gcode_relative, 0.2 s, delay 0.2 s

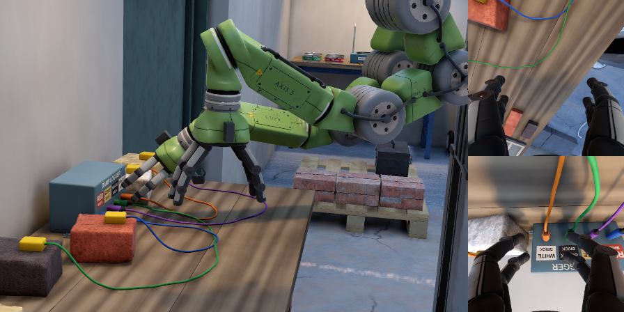R 631 35 71, 73 0 -68, 0 100 0, 67, tips 19 -41 146, 18 41 147, -18 37 145, -18 -37 146. L 386 366 165, 2 -1 -100, -88 -47 -1, 126, tips 18 74 147, 18 -74 147, -18 -74 147, -18 74 147. Base. Camera 168 1551 516, 16 -96 -23, -98 -17 4

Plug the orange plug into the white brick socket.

T1 G91 G1 X-38.5 Y0.4 Z26.1 A0.2 B0.7 C0.1 S100.7
T1 M100 (thumb) 0.0 -1.0 0.4
T2 G91 G1 X-0.5 Y0.0 Z0.2
M100 (base) -0.5 0.0 0.0
